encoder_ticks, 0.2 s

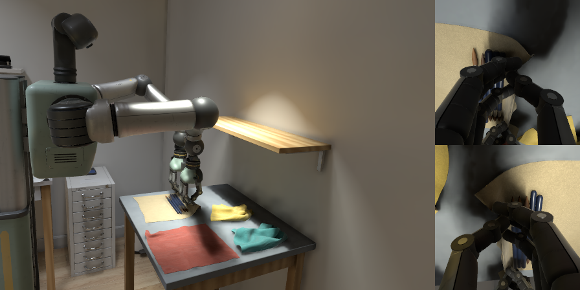R joints 97 5 -110 88 -69 9 -7, 498 36 45, -3 4 -100, -100 -1 3, 0, tips 0 -6 143, 23 -9 141, 0 9 148, -23 -2 144. L joints 107 33 -126 107 -60 9 -19, 497 181 45, -3 -4 -100, 100 0 -3, 0, tips 0 7 144, 23 8 140, 0 -9 149, -23 5 144. Torso joints 698. Base. Camera 72 -1086 560, 42 88 -22, 91 -42 7
3149,2100,798,3052,1264,2149,1973,0,0,-6,143,23,-9,141,0,9,148,-23,-2,144,3271,2427,619,3267,1369,2145,1836,0,0,7,144,23,8,140,0,-9,149,-23,5,144,698,0,0,2048

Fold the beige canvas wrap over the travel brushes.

3151,2105,801,3069,1258,2144,1986,0,0,14,130,23,-9,141,0,-11,139,-23,-8,140,3275,2435,620,3283,1363,2140,1846,0,0,-15,130,23,8,140,0,12,139,-23,13,140,698,0,0,2048
